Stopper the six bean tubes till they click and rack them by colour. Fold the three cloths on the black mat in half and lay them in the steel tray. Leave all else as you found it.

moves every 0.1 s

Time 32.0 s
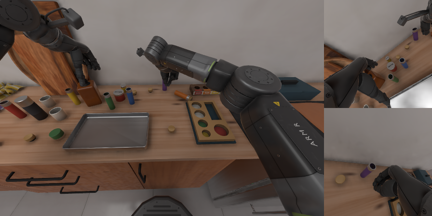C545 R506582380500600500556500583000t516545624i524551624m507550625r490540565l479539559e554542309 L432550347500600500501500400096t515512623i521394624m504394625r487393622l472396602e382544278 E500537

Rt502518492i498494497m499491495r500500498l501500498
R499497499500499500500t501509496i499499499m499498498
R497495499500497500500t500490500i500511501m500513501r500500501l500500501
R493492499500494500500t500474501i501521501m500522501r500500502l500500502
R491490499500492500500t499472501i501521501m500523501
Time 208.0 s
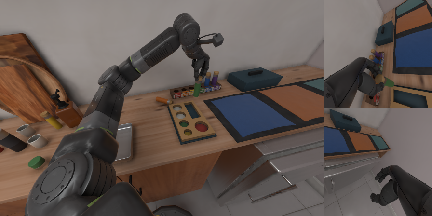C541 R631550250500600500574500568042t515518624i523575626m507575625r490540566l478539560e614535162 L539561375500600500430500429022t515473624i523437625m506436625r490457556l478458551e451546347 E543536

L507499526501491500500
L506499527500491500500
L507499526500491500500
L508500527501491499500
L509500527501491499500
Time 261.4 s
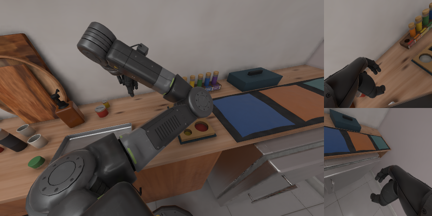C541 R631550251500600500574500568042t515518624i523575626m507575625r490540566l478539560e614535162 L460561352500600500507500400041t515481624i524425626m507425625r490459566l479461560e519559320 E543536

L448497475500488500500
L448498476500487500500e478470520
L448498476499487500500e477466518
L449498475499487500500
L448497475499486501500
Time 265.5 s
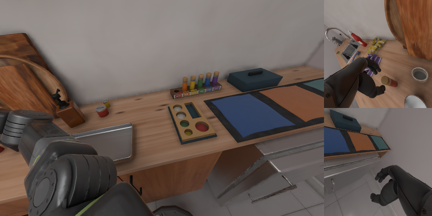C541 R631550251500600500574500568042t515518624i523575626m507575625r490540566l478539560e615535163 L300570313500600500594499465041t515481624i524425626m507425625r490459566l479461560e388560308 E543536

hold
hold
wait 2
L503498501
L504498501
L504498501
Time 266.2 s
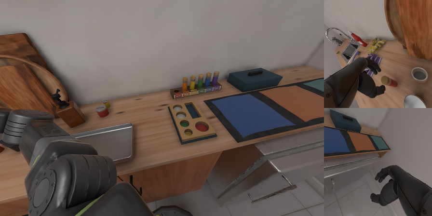C541 R631550251500600500574500568042t515518624i523575626m507575625r490540566l478539560e615535163 L300569313500600500594500465041t515481624i524425626m507425625r490459566l479461560e388560308 E543536

hold
hold
hold
L502501501
L502503502
L502506502
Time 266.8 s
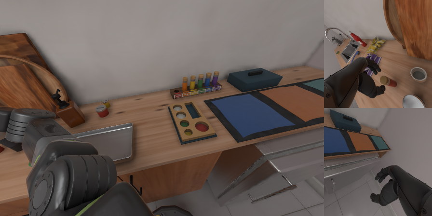C541 R631550251500600500574500568042t515518624i523575626m507575625r490540566l478539560e615535163 L301571313500600500594499465041t515481624i524425626m507425625r490459566l479461560e389560309 E543536

L502508502
L502509501
L502509501
L502508500
L502508500
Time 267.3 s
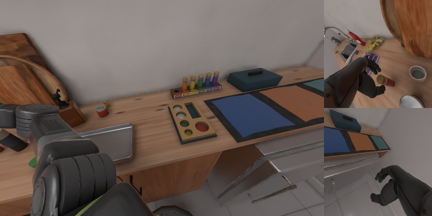C541 R631550251500600500574500568042t515518624i523575626m507575625r490540566l478539560e615535163 L301576314500600500594500465041t515481624i524425626m507425625r490459566l479461560e392559314 E543536

L502507500
L501504500
L501501500
hold
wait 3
Lt500495500i500505500m500505500
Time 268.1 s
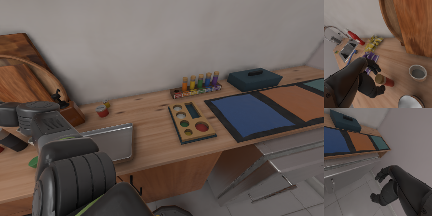C541 R631549251500600500574500568042t515518624i523575626m507575625r490540566l478539560e615535163 L301578313500600500594500465041t515481624i524425626m507425625r490459566l479461560e393557315 E543536

L502499500
Lt500495500i500505500m500505500
Lt500496500i500506500m500505500
Lt500496500i500505500m500505500
Lt500496500i500506500m500505500
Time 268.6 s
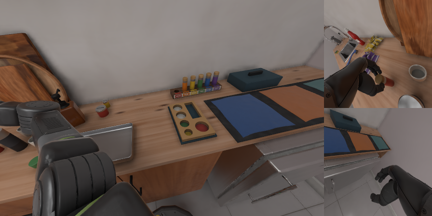C541 R631550251500600500574500568042t515518624i523575626m507575625r490540566l478539560e615535163 L301578313500600500594500465026t515475624i524434626m507433625r490459566l479461560e393557316 E543536

Lt500501500i500506500m499500500
Lt500501500i500506500
Lt500495499i500501499m500503499l500500499
Lt501488498i499502499m500505499r500500498l500500498
Lr500500497l501500497
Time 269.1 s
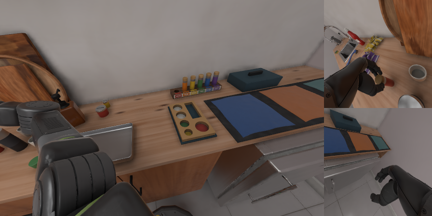C541 R631549251500600500574500568042t515518624i523575626m507575625r490540566l478539560e615535163 L301578313500600500594499465023t515474624i524437626m506435625r490459565l479461559e393557316 E543536

Lt501490498i499504499m500505499
Lt501490497i499505498m500506497r500500497l501500497
Li499506498
Lr499500497l500500497
Lt501489497m500506498r499500497
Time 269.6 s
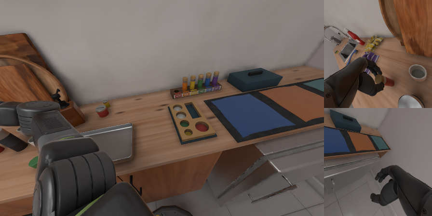C541 R631549251500600500574500568042t515518624i523575626m507575625r490540566l478539560e615535163 L301578313500600500594499465022t515473624i524437625m506435625r490460561l480461555e393557316 E543536

Ll500500498
Lt501488497r500499498l500499498
Lr500499498
L502497501l500499499
L502492500r500499499l500499499
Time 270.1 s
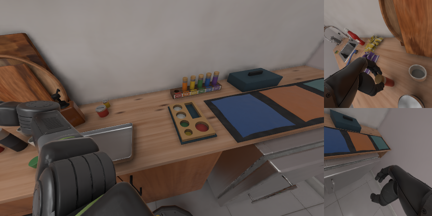C541 R631550251500600500574500568042t515518624i523575626m507575625r490540566l478539560e615535163 L301578314500600500594500465022t515473624i524437625m506435625r490459557l479460552e393557316 E543536

L502486500t501487497m500507498l500499499
L502481497r500499499l500499499
L503479495
L505478491i499506498r500499499l500499500
L508478485t501486496m499508497
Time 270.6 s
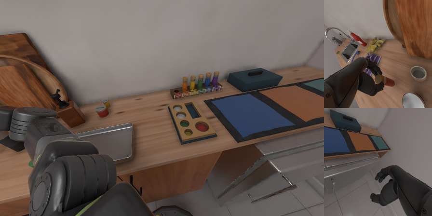C541 R631549251500600500574500568042t515518624i523575626m507575625r490540566l478539560e615535163 L302570312500600499594500465022t515473624i524437625m507435625r490458556l478459551e389560310 E543536

L515479474
L521480467
L527485469
L531488477
L535493490500501500500
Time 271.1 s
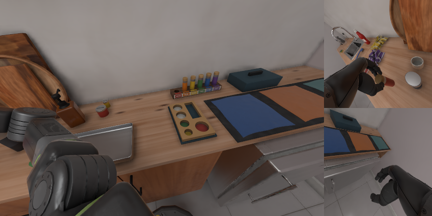C541 R631550251500600500574500568042t515518624i523575626m507575625r490540566l478539560e615535163 L311562299500600500594500465022t515472624i524437625m506435625r490457556l478458551e390559312 E543536

L537494497500502500500e538452544
L541495501500504500500e545444542
L550496503499505500500
L557498506498507500500
L560499510499508499500
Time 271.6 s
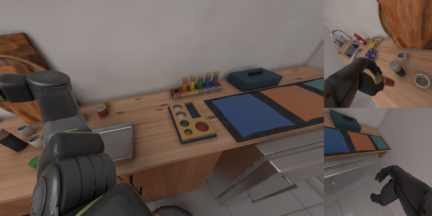C541 R631549251500600500574500568042t515518624i523575626m507575625r490540566l478539560e615535163 L332561299499600501591501459022t515472624i524437625m506435625r490457556l478458551e410538330 E543536

L558498512499509499500
L556497515499509499500
L554497517499509499500
L553497519500510499500
L552497520500511499500
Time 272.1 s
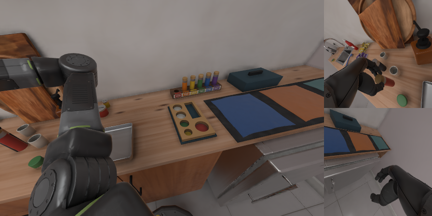C541 R631549251500600500574500568042t515518624i523575626m507575625r490540566l478539560e615535162 L358560306500600500584500446022t515472624i524437625m506435625r490457556l478458551e431531340 E543536

L552497520500511500500
L551498521500512500500e551492508
L552498522500512499500e555489504
L552498522500512499500e560484498
L552498521500512500500e559491496
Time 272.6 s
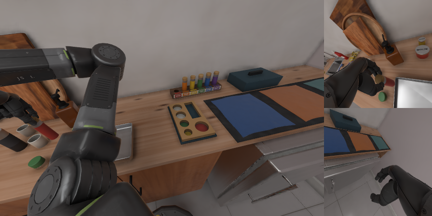C541 R631549250500600500574500568042t515518624i523575626m507575625r490540566l478539560e615535162 L383560317500600500572500431022t515472624i524437625m506435625r490457556l478458551e457528343 E543536

L551498521500512500500
L550499521499513499500t500487497e557499491
L549500522499513499500e557498485
L550499522500514499500e557503484
L550500522500514500500e552512484
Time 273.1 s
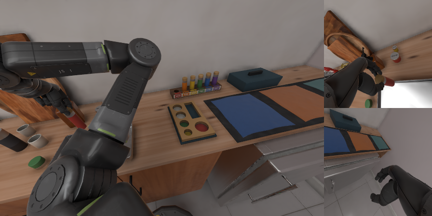C541 R631550250500600500574500568042t515518624i523575626m507575625r490540566l478539560e614535162 L408560328500600500555500417022t515473624i524437625m506435625r490457556l478458551e485527338 E543536

L550499523500515500500
L549500524500515499500
L548500524500515499500
L548500525501514499500e539524480
L547500525501514500500e529536487
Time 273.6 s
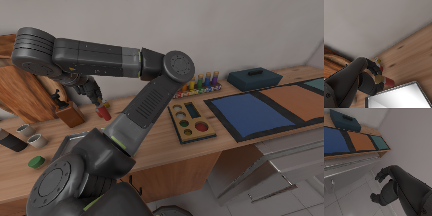C541 R631550251500600500574500568042t515518624i523575626m507575625r490540566l478539560e614535162 L432560340499600500533500406022t515473624i524437625m506435625r490457556l478458551e507537329 E543536

L547501526500514500500e518549495
L546501527500514499500e509553500
L545501528500514499500e510542494
L544500528500513499500e515527487
L544500529500513499500e517518483
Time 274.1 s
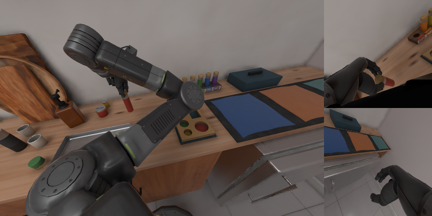C541 R631550251500600500574500568042t515518624i523575626m507575625r490540566l478539560e614535162 L455561353499600499511499401022t515473624i524437625m506435625r490457556l478458551e515557325 E543536

L544500530501513499500e514515484
L543500532501514499500e511514487
L542500533501513500500e506513491
L541500534501513500500e503513495
L541500535501512499500e499513499
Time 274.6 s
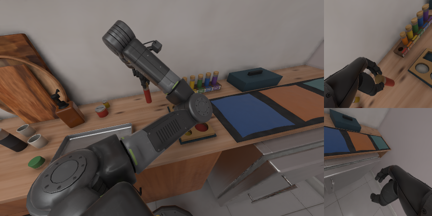C541 R631550250500600500574500568042t515518624i523575626m507575625r490540566l478539560e614535162 L477561369499600499488499401022t515473624i524437625m506435625r490457556l478458551e519564319 E543536

L540501534501512499500e495513503
L538501534501511499500e491514507
L535501532501510499500e488514510
L532501530501508499500e487512511
L530501528501507500500e487510511
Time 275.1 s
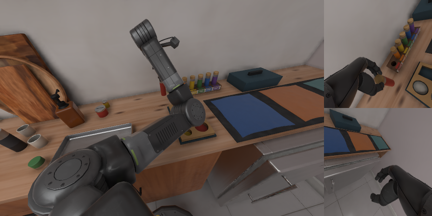C541 R631550250500600500574500568042t515518624i523575626m507575625r490540566l478539560e614535162 L496562384500600499470499404022t515473624i524437625m506435625r490457556l478458551e515571322 E543536

L528500526501506500500e486508512
L526500524501505499500e486506512
L523501522501504499500m500509496e490501509
L520501521501504499500
L517501518
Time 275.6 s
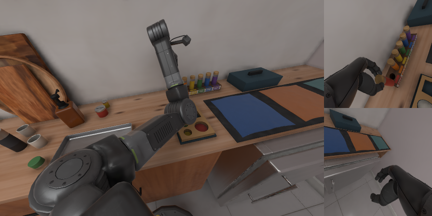C541 R631550250500600500574500568042t515518624i523575626m507575625r490540566l478539560e614535162 L509564396499600500462499407022t515473624i524437625m506435625r490457556l478458551e510572326 E543536

L513502514501502499500
L510504510
L507505508
L504506506500500500500
L502506503
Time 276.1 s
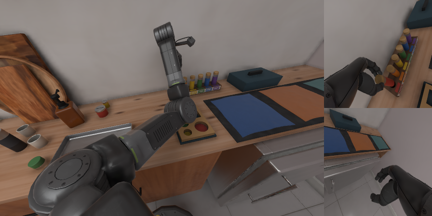C541 R631550250500600500574500568042t515518624i523575626m507575625r490540566l478539560e614535162 L514566401500600500460500408022t515473624i524437625m506435625r490457556l478458551e510571327 E543536

L500504501
hold
hold
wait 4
L498499500
L496499500
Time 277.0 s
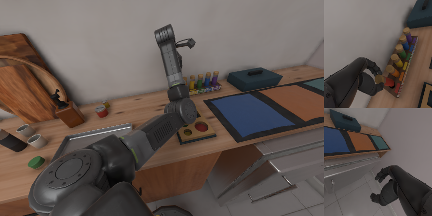C541 R631550250500600500574500568042t515518624i523575626m507575625r490540566l478539560e614535162 L515567402500600500460500408022t515473624i524437625m506435625r490457556l478458551e510572326 E543536

hold
L497500499
hold
hold
hold
L499499500500500501500
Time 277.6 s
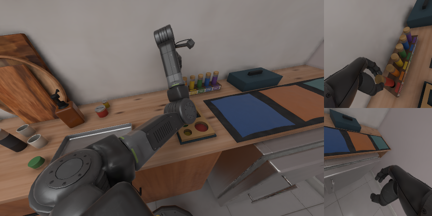C541 R631550250500600500574500568042t515518624i523575626m507575625r490540566l478539560e614535162 L514568401500600500460500408022t515473624i524437625m506435625r490457556l478458551e510573326 E543536

L499500500499500501500
L499500500498500502500
L499501500
L499500500499500501500
hold
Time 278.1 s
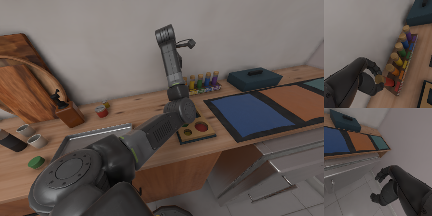C541 R631550250500600500574500568042t515518624i523575626m507575625r490540566l478539560e614535162 L514568401497600498460497408022t515473624i524437625m506435625r490457556l478458551e510572327 E543536

L499499499
hold
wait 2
L499500500
L499502500
L499503499
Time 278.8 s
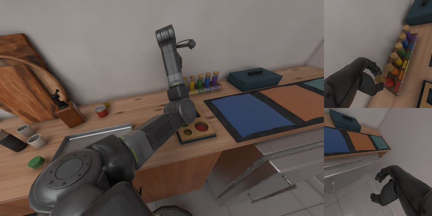C541 R631550250500600500574500568042t515518624i523575626m507575625r490540566l478539560e614535162 L514569401497600498460497408022t515473624i524437625m506435625r490457556l478458551e510572327 E543536

L499503499
L499503500
L499503500
hold
hold
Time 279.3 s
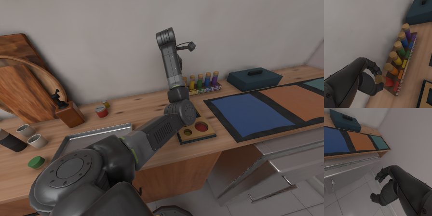C541 R631550250500600500574500568042t515518624i523575626m507575625r490540566l478539560e614535162 L514571401497600498460497408022t515473624i524437625m506435625r490457556l478458551e510574326 E543536

hold
L498502500
L498505500
L498507500
L499507499
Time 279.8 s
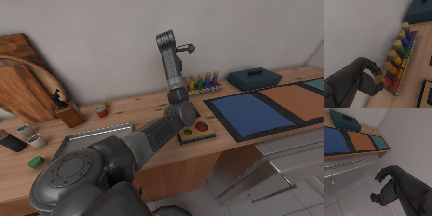C541 R631550250500600500574500568042t515518624i523575626m507575625r490540566l478539560e614535162 L514573401497600498460497408022t515473624i524437625m506435625r490457556l478458551e510575326 E543536

L499507499
L499506499
L499504500
L499503500
hold
